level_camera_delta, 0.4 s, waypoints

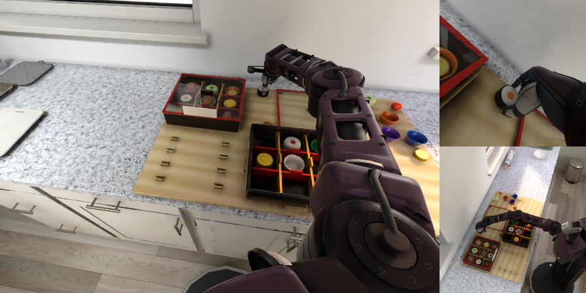R 177 473 668, 0 100 0, 15 0 99, 27, tips 13 12 105, 13 66 105, 6 37 60, -8 34 54, -18 33 49. Base. Camera 1421, 0 79 62, 100 0 0

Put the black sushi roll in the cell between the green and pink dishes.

R500480500500499499484t501505499i500496500m500500498r500500498l500500498 B500500500
